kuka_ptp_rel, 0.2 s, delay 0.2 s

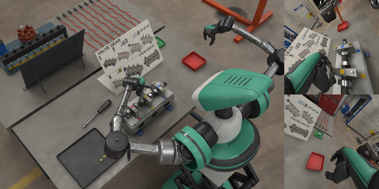R joints 124 87 -89 114 -102 86 -140, 472 -400 251, -1 0 -100, 97 -26 -1, 22, tips 15 21 124, 16 72 125, 6 44 74, -10 40 66, -21 39 60. L joints 117 54 -102 110 103 -53 -2, 497 95 157, -1 0 -100, -56 83 1, 0, tips 17 -35 106, 19 -56 108, 7 -44 65, -10 -41 58, -21 -41 52. Torso joints 227. Base. Camera -257 697 1404, 47 -38 -80, -65 -76 -2

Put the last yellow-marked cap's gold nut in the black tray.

R: PTP_REL {A1 0.04, A2 0.08, A3 0.04, A4 0.03, A5 0.04, A6 0.03, A7 -0.05}
L: PTP_REL {A1 3.58, A2 -3.67, A3 -2.59, A4 3.21, A5 -9.63, A6 -8.04, A7 26.26}
L: GRIP(0.0)
L: SET_ring({ring_x -0.9, ring_y -0.9, ring_z -0.9})
